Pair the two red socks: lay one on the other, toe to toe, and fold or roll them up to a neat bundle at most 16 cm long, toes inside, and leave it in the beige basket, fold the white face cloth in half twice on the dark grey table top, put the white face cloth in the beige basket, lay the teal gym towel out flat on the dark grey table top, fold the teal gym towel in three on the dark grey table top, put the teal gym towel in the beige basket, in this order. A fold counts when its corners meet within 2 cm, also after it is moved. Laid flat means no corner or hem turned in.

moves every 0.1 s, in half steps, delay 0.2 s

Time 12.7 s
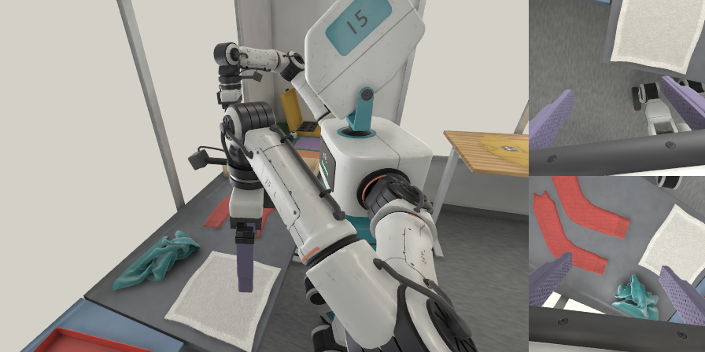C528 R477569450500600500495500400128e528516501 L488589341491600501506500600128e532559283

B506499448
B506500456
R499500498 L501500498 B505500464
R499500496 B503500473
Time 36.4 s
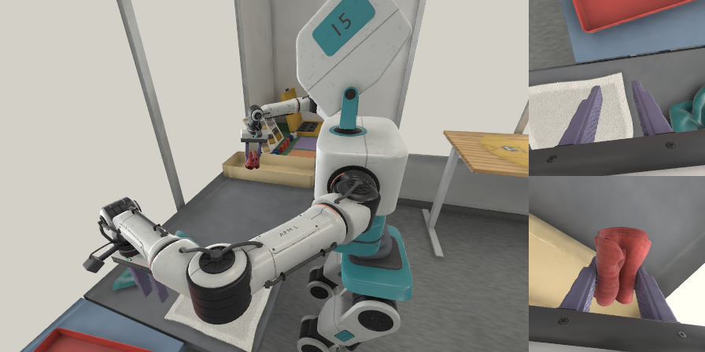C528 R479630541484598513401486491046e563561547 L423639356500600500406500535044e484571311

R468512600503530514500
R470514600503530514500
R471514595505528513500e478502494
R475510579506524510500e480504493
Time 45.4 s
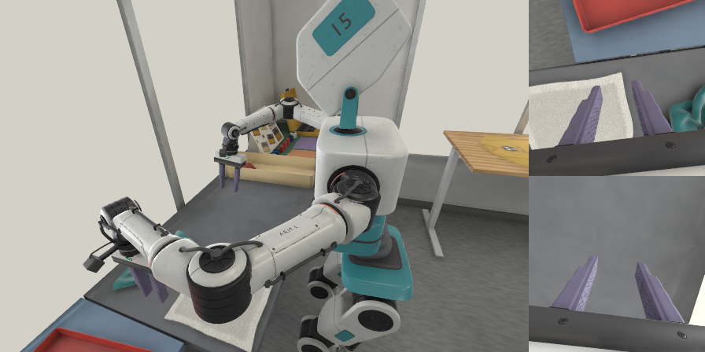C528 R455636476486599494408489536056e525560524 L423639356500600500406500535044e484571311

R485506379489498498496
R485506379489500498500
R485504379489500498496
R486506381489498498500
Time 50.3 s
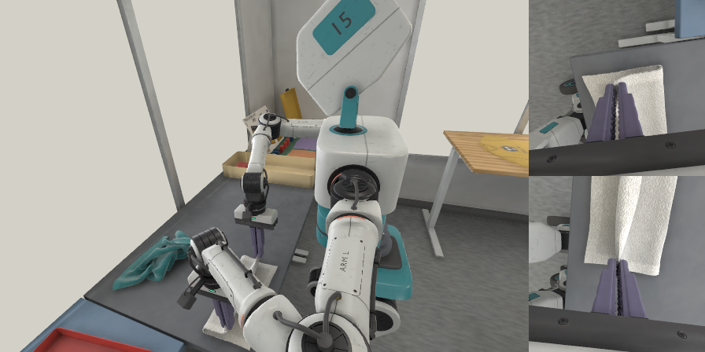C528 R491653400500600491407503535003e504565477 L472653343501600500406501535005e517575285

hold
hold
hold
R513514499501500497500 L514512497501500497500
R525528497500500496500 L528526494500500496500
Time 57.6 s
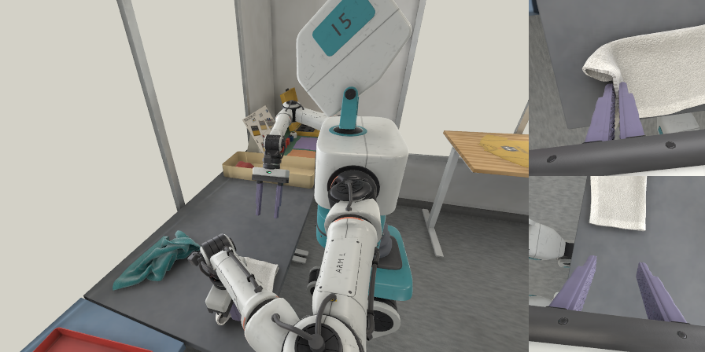C528 R498635430486588455406503535059e531565531 L476657355503599511531489594007e515576286

L527482590500506496500
L529502590502506493500
L525514574502506493500
L517514554502504495500
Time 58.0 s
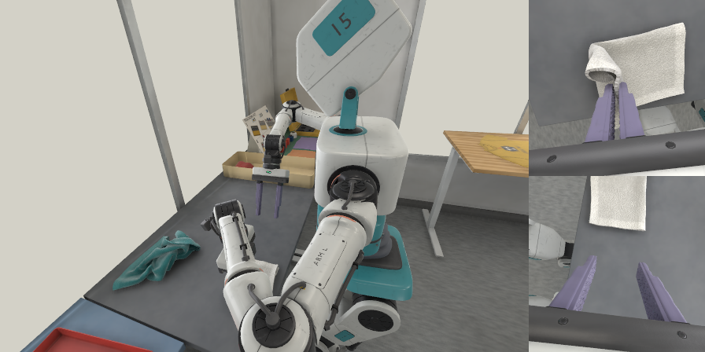C528 R498635430486588455406503535059e531565531 L482648373505599510534489593007e501577294

L509510529
hold
hold
hold
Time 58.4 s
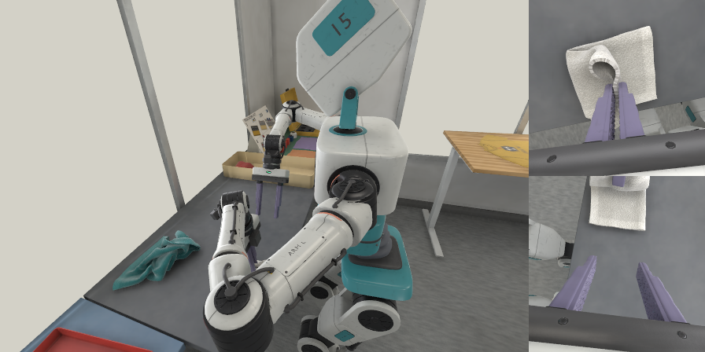C528 R498635430486588455406503535059e531565531 L486651385509599511536487592007e490580304

hold
L504512516495502504500
L510526531488502509500
L511536534487500511500e452514564
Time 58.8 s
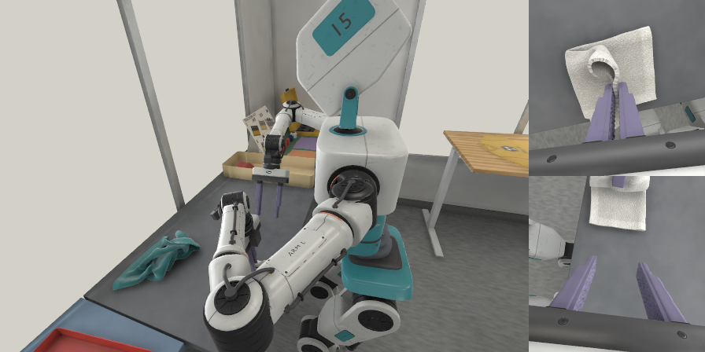C528 R498635430486588455406503535059e531565531 L486651385509599511536487592007e490580304

L508540527489500511500e462512556
L505540517492500507500e476520542
L504536511495500504539e487522527
L505522513e489510521
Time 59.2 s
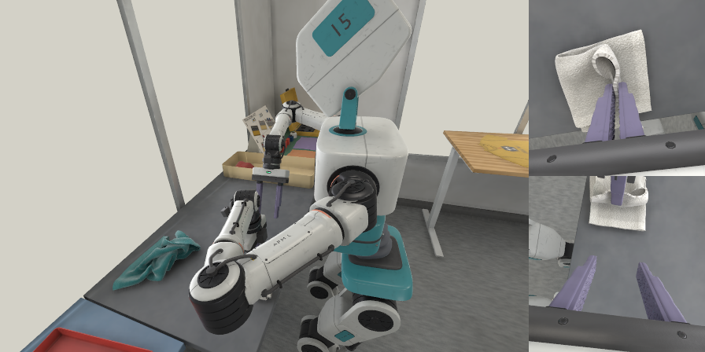C528 R498635430486588455406503535059e531565531 L488658392502600502537497593007e481583316

L505506519500500500540e489506526
L509504524499502498540
L509504524500502500540
L507500523502500499527
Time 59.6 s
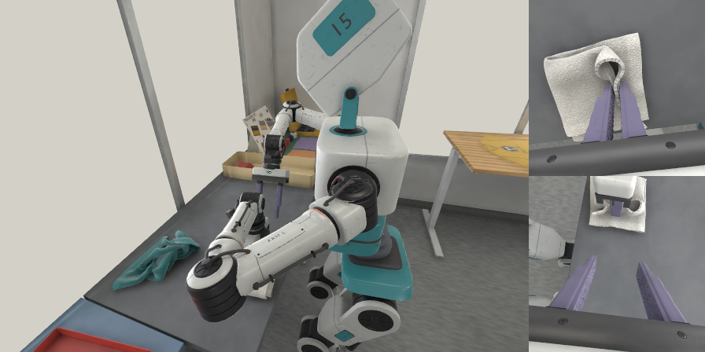C528 R498635430486588455406503535059e531565531 L489662395500600500537500593019e478586321

L506498521
L507494523
L508488525
L507474523503500501500
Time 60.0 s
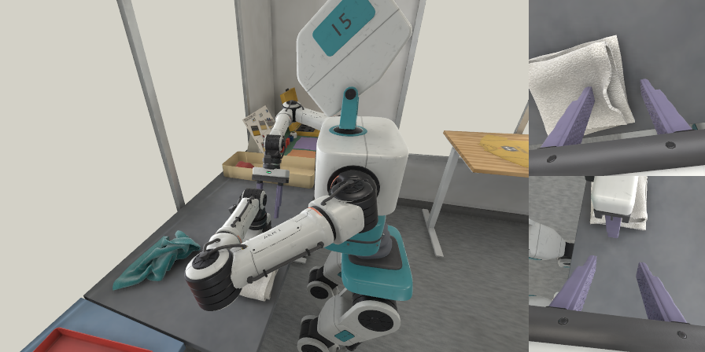C528 R498635430486588455406503535059e531565531 L491663400500600500537500593068e476587327

L505462517504500500500
L503460512506500498500
L503468507506500498500
L501482504
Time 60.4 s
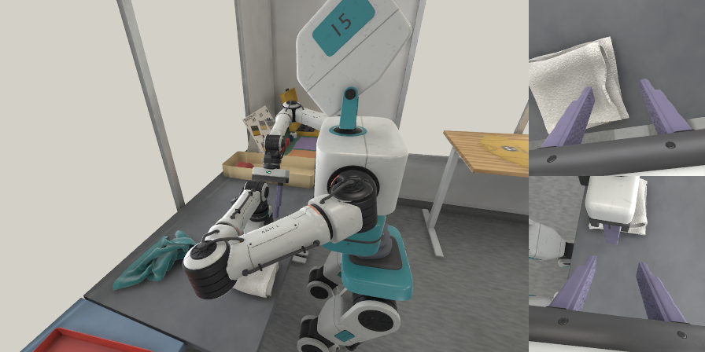C528 R498635430486588455406503535059e531565531 L492657405500600502537498593068e474586331

hold
hold
hold
R500500494500508496500 L482480503
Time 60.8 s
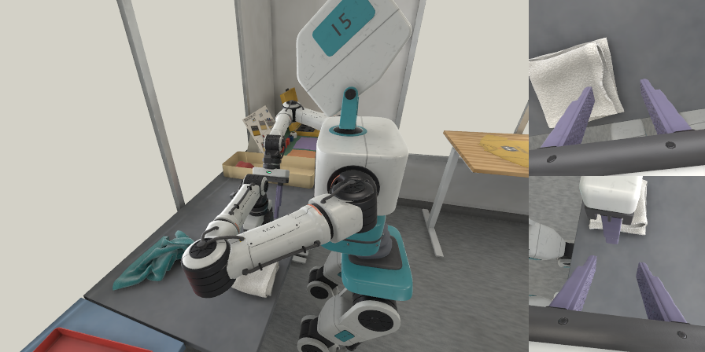C528 R498635430486588455406503535059e531565531 L492653406501600504537496593068e474584330

R499500486503518492500 L461458505501500502496
R496502478506528487500 L439442504500500504500
R497502471506534483500 L423432506500500504492e497458499
R496502467505542481500 L407436509500500506500e497460499
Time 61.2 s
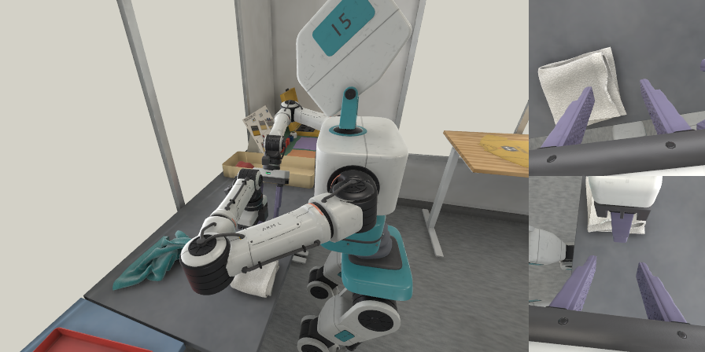C528 R497635428485589457410506543059e529564529 L487647406500600504537496593068e474581330

R495502465505546481500 L399444510502500506494e498472505
R496504463507548480500 L396452508500498506500e497478508
R495504461507550480500 L394456509501498508497e494480517
R496504463506552483500 L392460510502500510500e494480522
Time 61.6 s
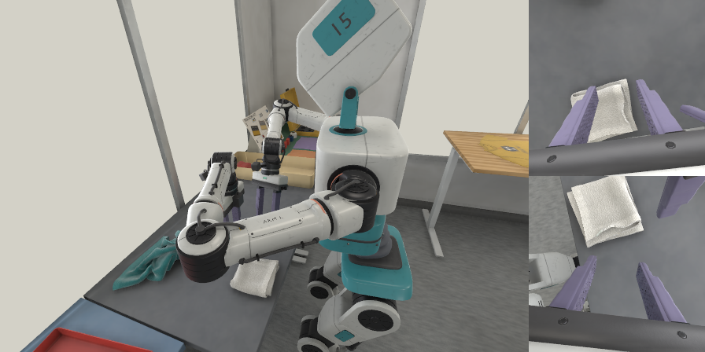C528 R496636419487594467434516573059e517560514 L463632409496600505537497593057e473572331

R496502463507552484503 L390458511502500510496
R496502463507552484500 L392458510501500508500
R495502461508552486500 L392458510501500508497
R495504461508552486500 L392458510502498510500
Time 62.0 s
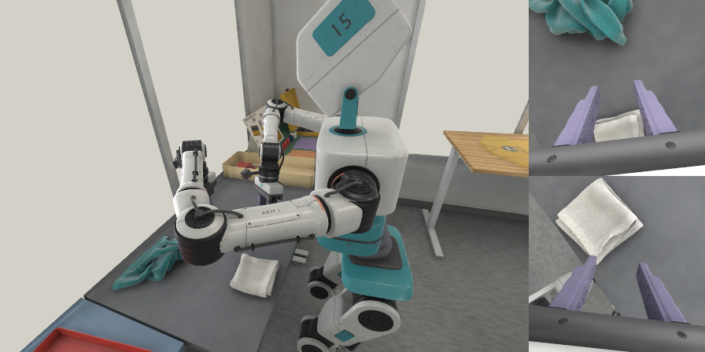C528 R496637411489597478469518593062e511556499 L439623411491599506537498593050e471568337

R496504463506552489500 L392458510502498510497
R495502465507550491500 L395458511501500508500
R496502467507546491500e494486436 L403456510501500508500e498468565
R498502473506536493500e497488449 L424464508501500508500
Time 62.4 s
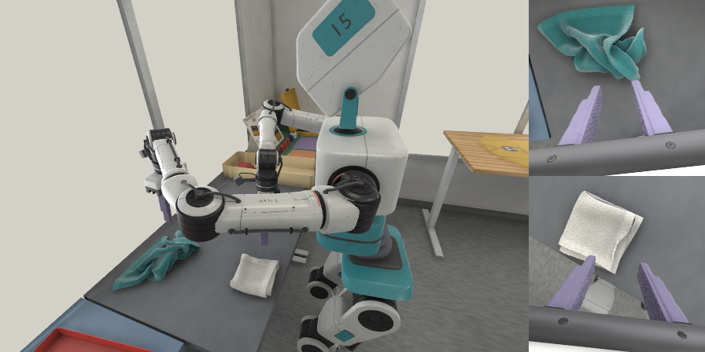C528 R495637404490599487504514599062e508555488 L419615412486599507536499593044e470565345

R497502482503526497500 L446474506501498508500
R498500490502514499500 L471488503
hold
R500500500 L498500501499500503500
